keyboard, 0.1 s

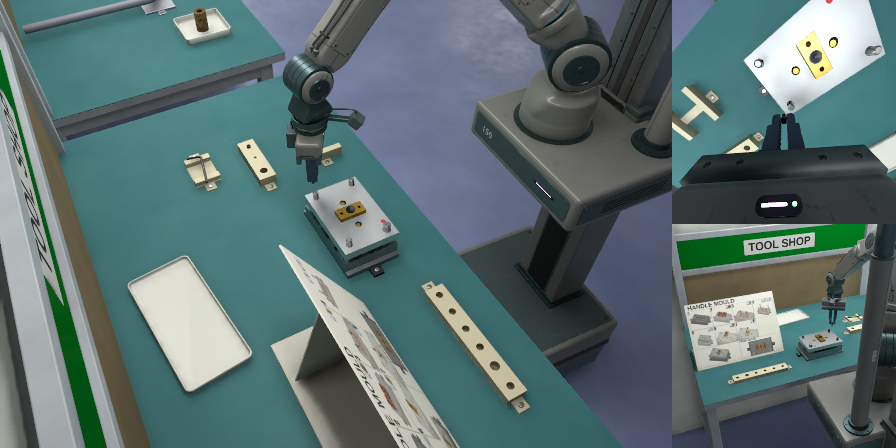R -56 818 862, 0 100 0, -6 0 -100, 8. Base. Camera 943, -1 75 66, 100 1 0

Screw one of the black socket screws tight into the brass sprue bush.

> d14 f1 s16 q9 x8
